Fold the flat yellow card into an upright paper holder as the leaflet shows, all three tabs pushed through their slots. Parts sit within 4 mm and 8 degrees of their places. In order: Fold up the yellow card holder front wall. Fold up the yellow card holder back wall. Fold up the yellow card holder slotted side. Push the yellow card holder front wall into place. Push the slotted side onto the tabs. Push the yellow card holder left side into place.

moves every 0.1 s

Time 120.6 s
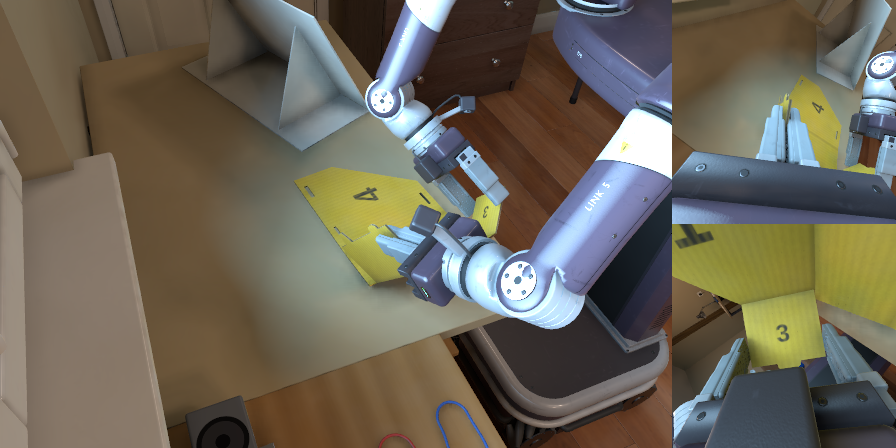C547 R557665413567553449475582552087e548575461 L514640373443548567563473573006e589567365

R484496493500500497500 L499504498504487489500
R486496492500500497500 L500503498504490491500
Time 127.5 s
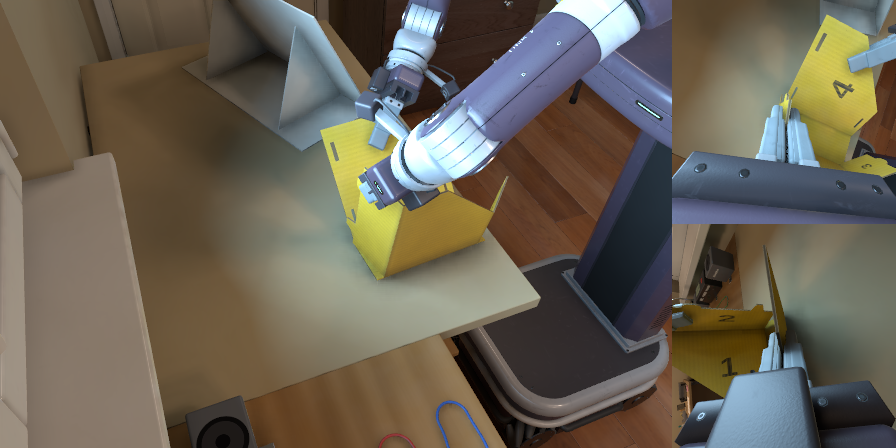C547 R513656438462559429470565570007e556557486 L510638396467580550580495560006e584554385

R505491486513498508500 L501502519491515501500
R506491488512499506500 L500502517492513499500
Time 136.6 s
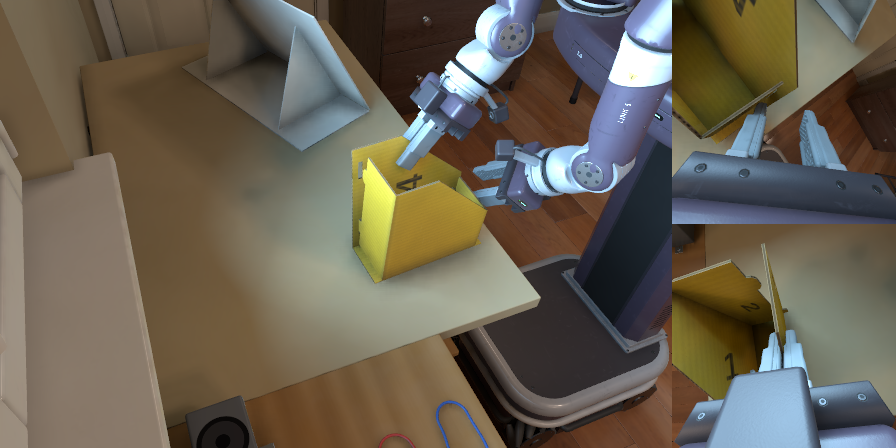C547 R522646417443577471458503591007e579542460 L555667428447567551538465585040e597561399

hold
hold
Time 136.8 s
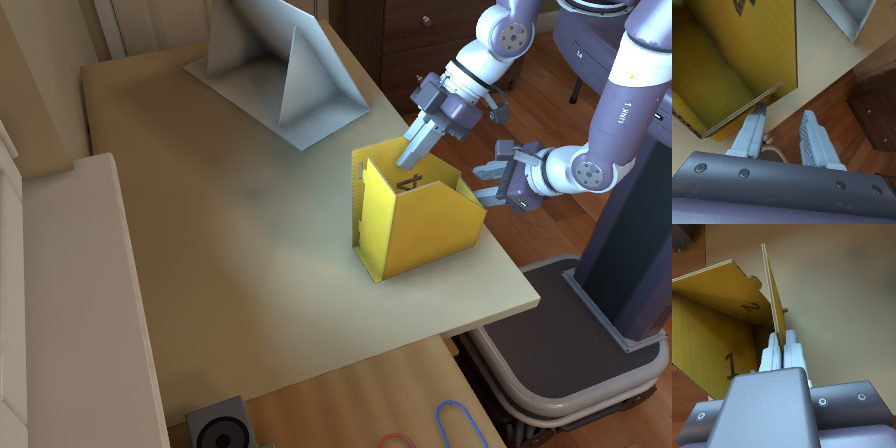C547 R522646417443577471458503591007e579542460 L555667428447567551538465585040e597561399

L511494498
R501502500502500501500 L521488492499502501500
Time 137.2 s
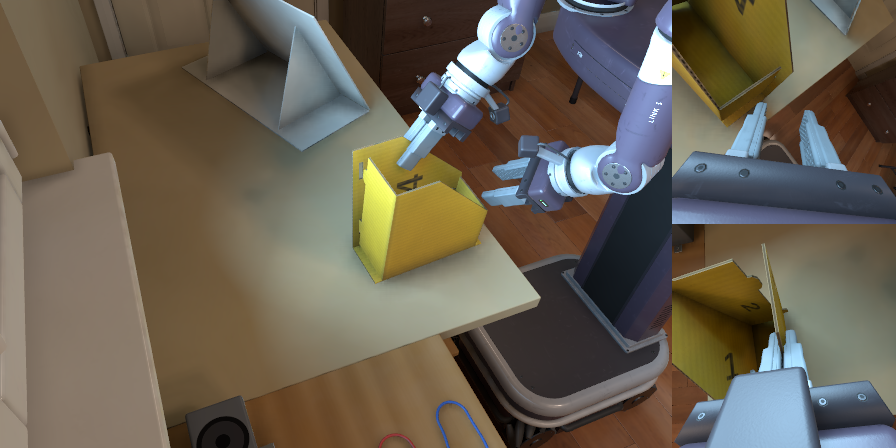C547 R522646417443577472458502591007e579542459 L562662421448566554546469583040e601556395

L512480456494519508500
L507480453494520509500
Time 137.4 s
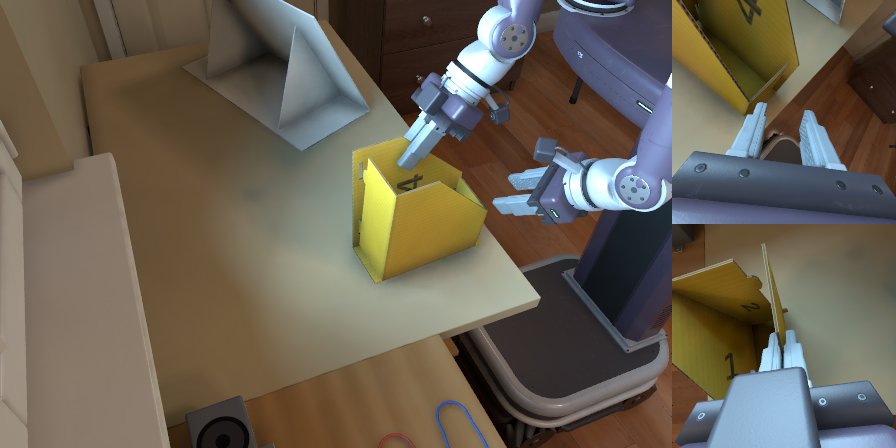C547 R522646417443577472458502591007e579542459 L564659414450566557556474579040e604553386

L493483455494521509500
L478487459493521508500
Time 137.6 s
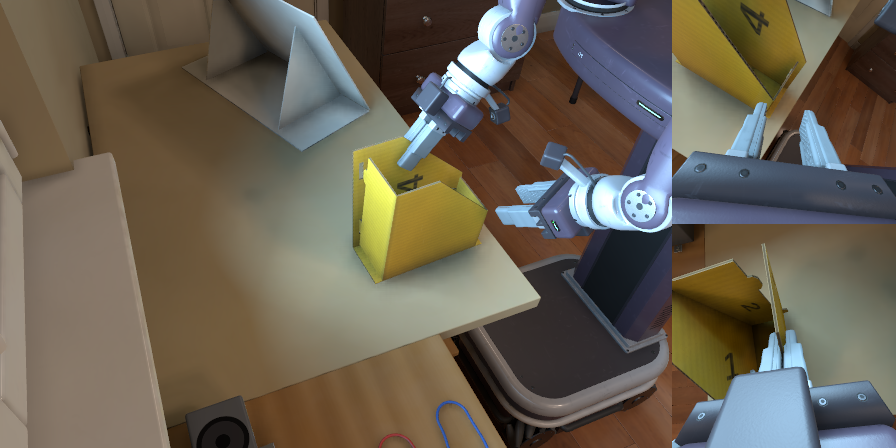C547 R523646417443577472458502591007e579542459 L562654402456565562572484568040e606551380

L464490467494518507500
L455493474495515507500
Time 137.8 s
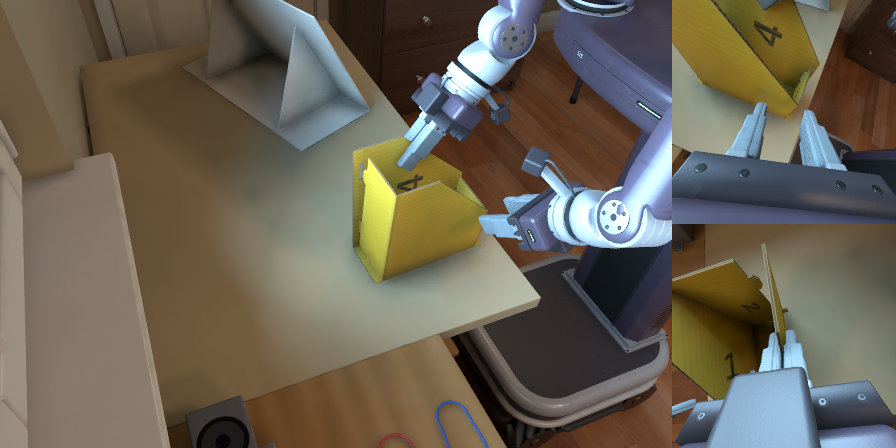C547 R523646417443577472458502591007e579542459 L553652395461566564580491559040e603552376

L453494479495514506500
L455494483495512506500
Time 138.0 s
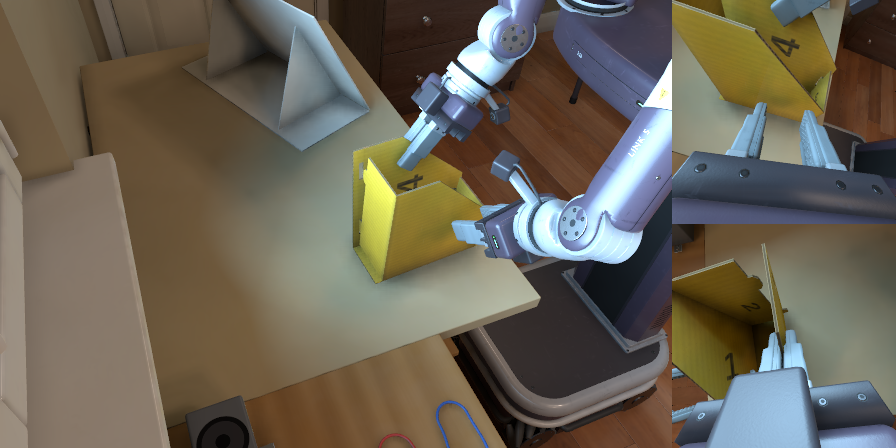C547 R522646417443577472458502591007e579542459 L543651391465567566586496550040e598555374

L462495492497508504500
L471497502498503502500
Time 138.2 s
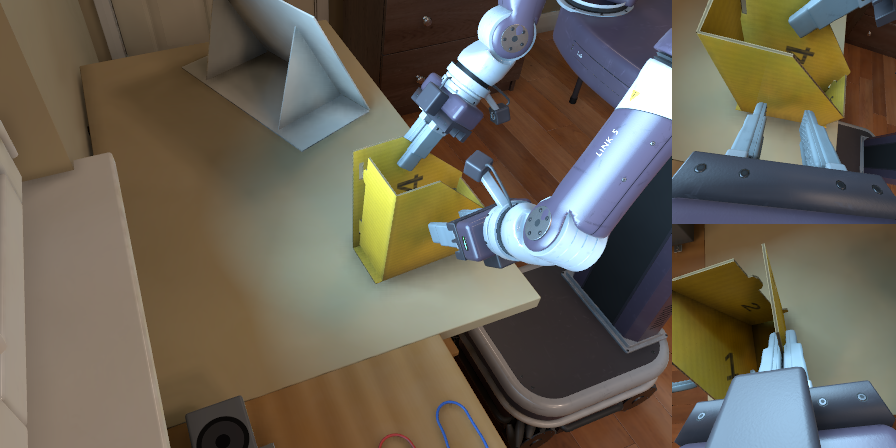C547 R522646417443577472458502591007e579542460 L536650390467567567589498546040e594558374

R501502501 L482498509
R501502500502500501500 L491499512
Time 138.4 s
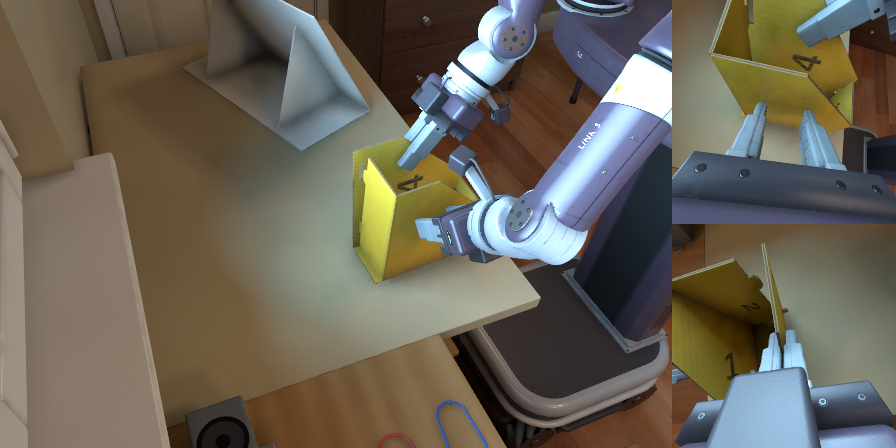C547 R523646417443577472458502591007e579542459 L533650391467567566589499546040e592559375

R501502499503500501500 L495500511
R502502498503500501500 L497502509500500501500
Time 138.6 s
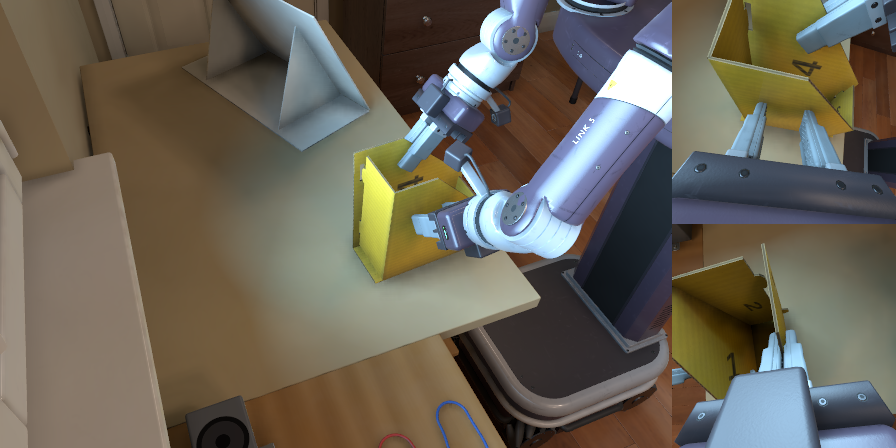C547 R523646416442577474459500591007e579542458 L532650393467568566589500546040e591559377

R502501498503500501500 L497501508
R502501497 L497501509
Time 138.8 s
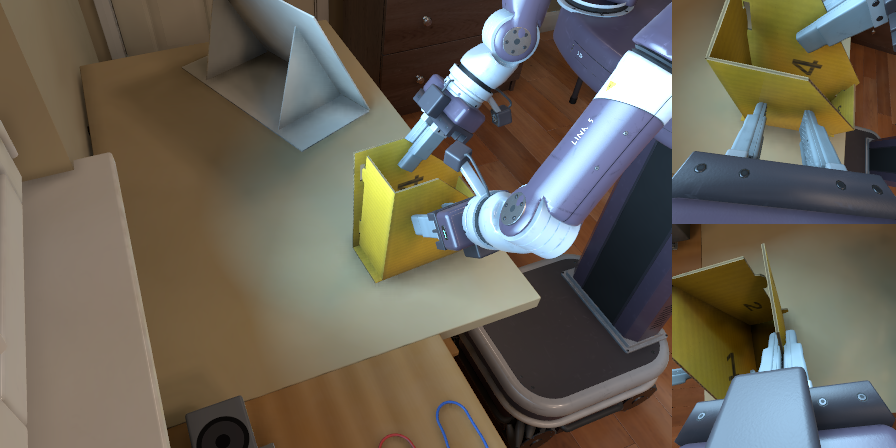C547 R523646416441577475459499591007e579542458 L531651393467568566589500545040e591559377

R502501497502500501500 L496501510
R502502497502500501500 L496501510
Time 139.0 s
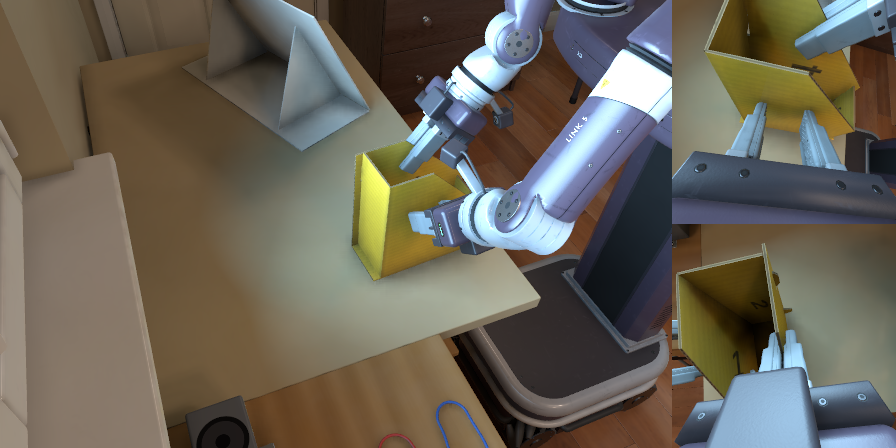C547 R523646416441577476459497591007e579542457 L531651395467568566589500545040e590560378

L499500504
hold
hold
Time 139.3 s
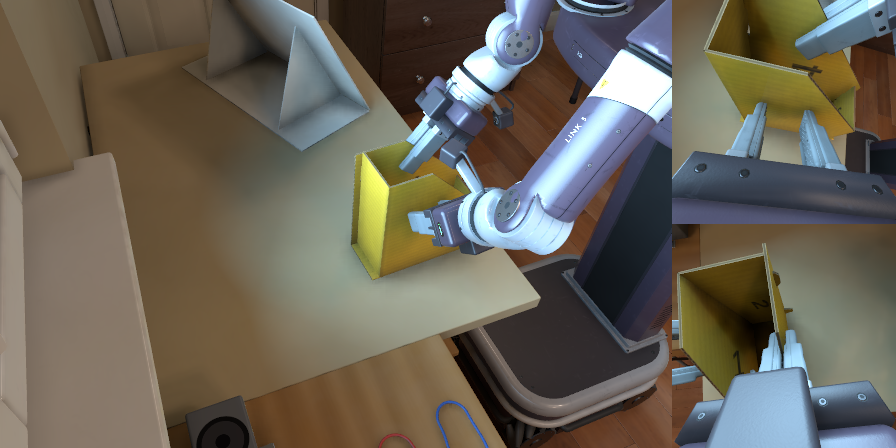C547 R523646416441577476459497591007e579542456 L531651395467567566589500545040e590560378

R501501499500499500529 L501496500
L503492497
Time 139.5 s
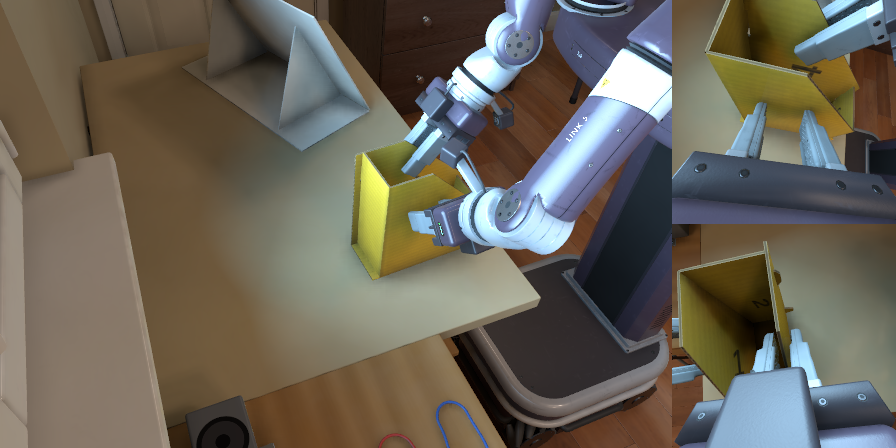C547 R523647415441577476458497591033e579542456 L531650395466567566589500545040e590560378

R500499500 L505489492
R501496502 L507487489
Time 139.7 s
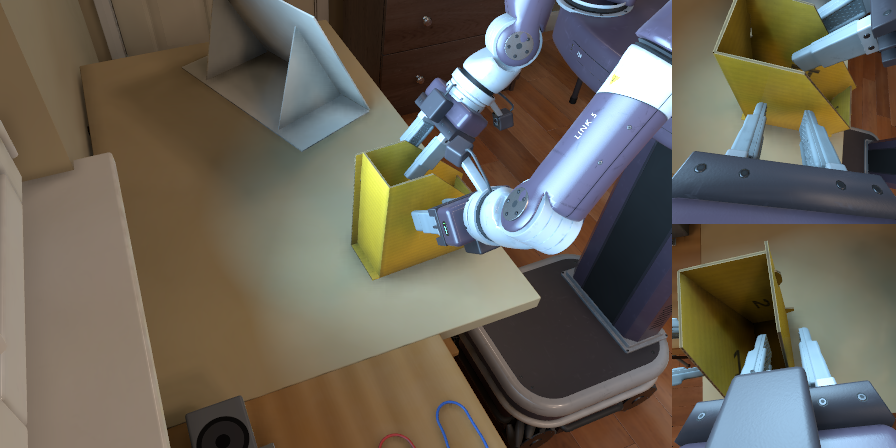C547 R523647415441577476458496591036e579542456 L532648393466567566589500546040e591558377

R508488505 L508485487
R516478507 L508485487
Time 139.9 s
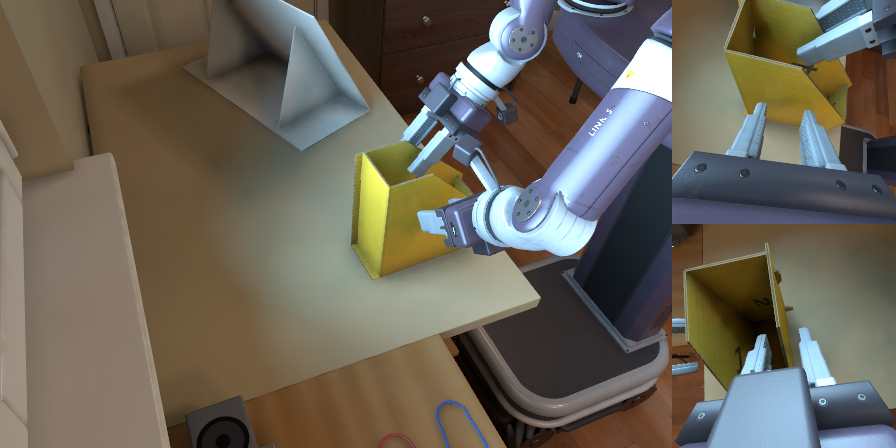C547 R525644416441577476458497591036e580540457 L533645390466567566589500546040e593556376

R525466510 L508485487
R530457513 L508485487
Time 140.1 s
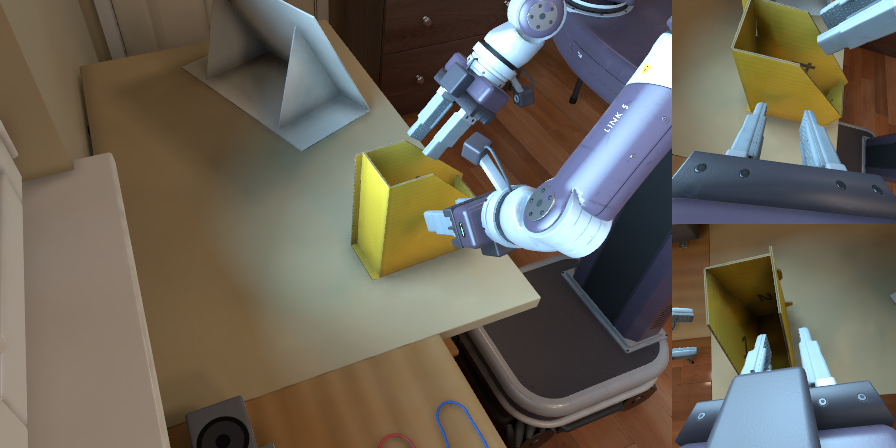C547 R531636418441577475458497591036e585534461 L535642387466567566589500546040e595554375

R529453512 L508485488
R523454510 L507486488
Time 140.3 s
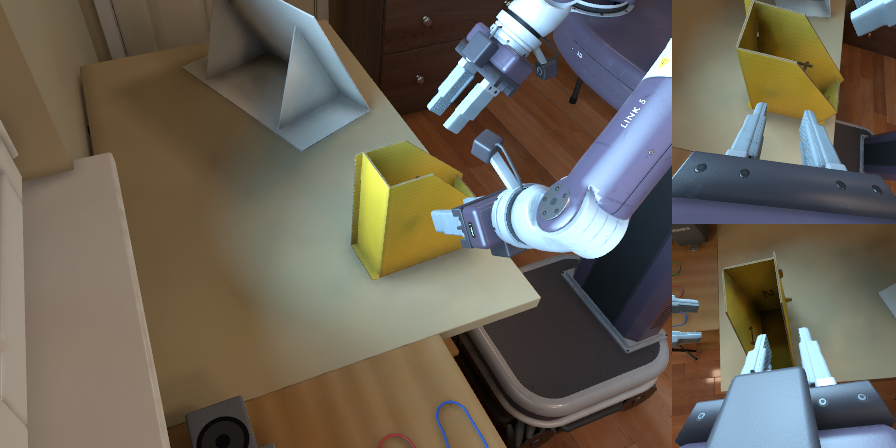C547 R537625421441577475458497591036e592526467 L537639384466567566589500546040e597552374

R516462507 L505489490
R510473505 L504492493
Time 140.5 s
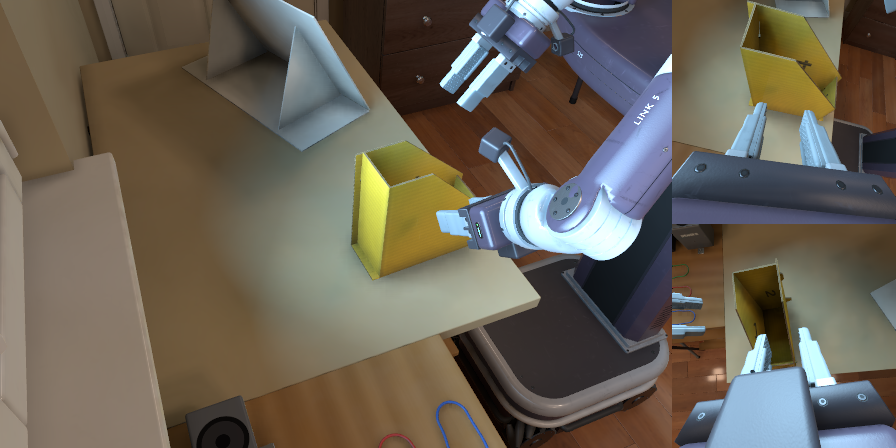C547 R540618422441577475458497591036e596521472 L538637382466567566589500546040e598551373

R505486503 L502495497
hold
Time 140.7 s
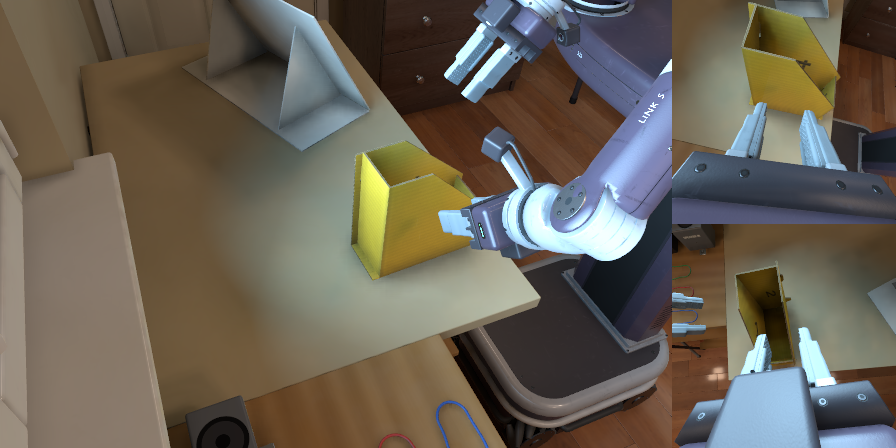C547 R541616422441577476458497591036e598519475 L538636381466567566589500546040e599551373

hold
hold
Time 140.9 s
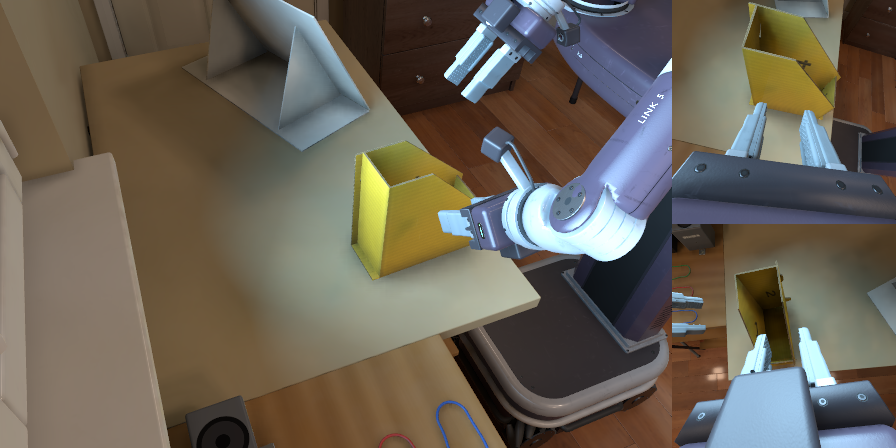C547 R541616422441577476458497591036e598519475 L538636381466567566589500546040e599551372

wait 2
R501499502
R500498502
hold
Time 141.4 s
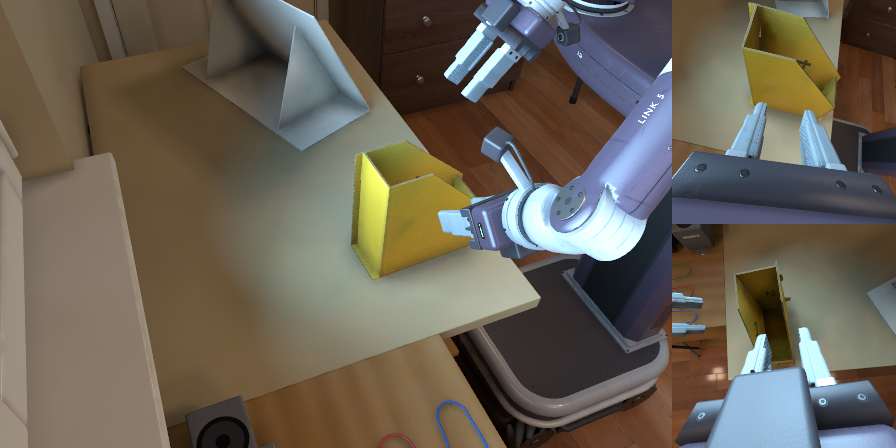C547 R541616422441577476458497591036e598519475 L538636381466567566589500546040e599551372

hold
hold
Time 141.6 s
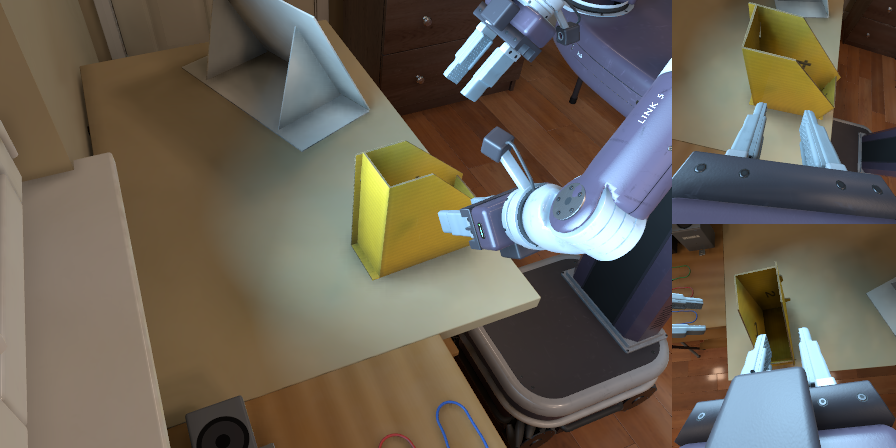C547 R541616423441577476458497591036e598519475 L538636381466567566589500546040e599551372

hold
hold
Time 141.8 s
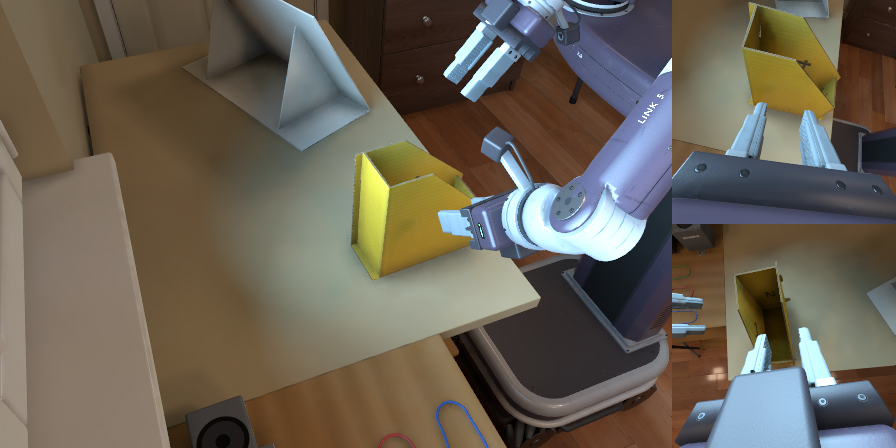C547 R541616422441577476458497591036e598519475 L538636381466567566589500546040e599551372

hold
hold
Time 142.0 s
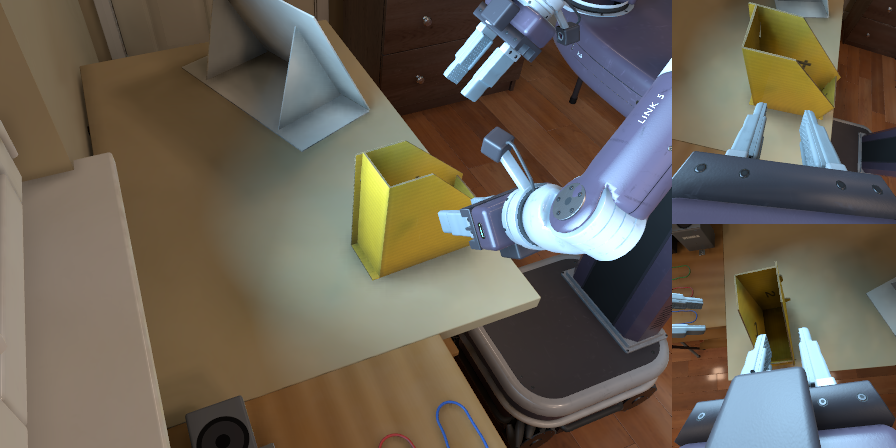C547 R541616423441577476458497591036e598519475 L538636381466567566589500546040e599551372

hold
hold
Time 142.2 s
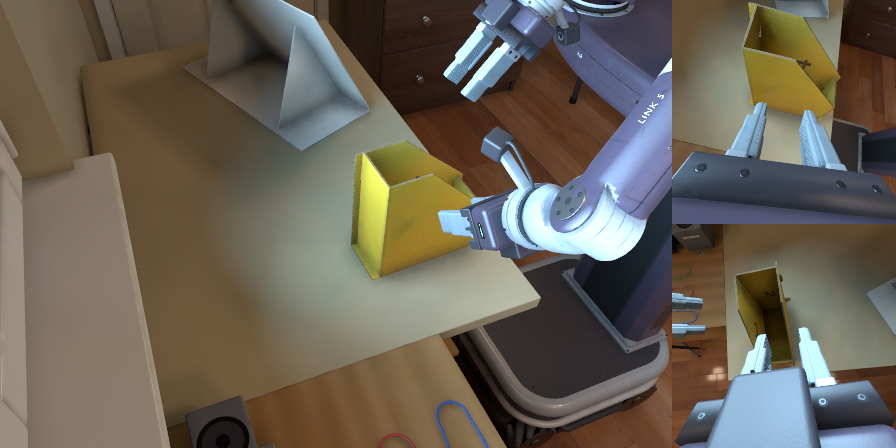C547 R541616423441577476458497591036e598519475 L538636381466567566589500546040e599551372

done
